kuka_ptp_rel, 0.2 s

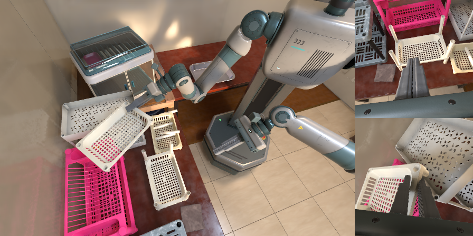R joints 19 20 20 127 -10 -97 -100, 577 -585 369, 60 -60 -52, -67 -3 -74, 15. L joints 78 12 -91 116 35 -68 -115, 574 -177 334, 51 -53 -67, -73 -69 0, 0. Torso joints 692. Camera 882 -225 952, -51 -22 -83, -45 89 3

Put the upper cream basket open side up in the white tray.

R: PTP_REL {A1 0.95, A2 0.15, A3 0.03, A4 -2.67, A5 -6.14, A6 -0.44, A7 3.13}
R: GRIP(0.0)
L: GRIP(5.0)
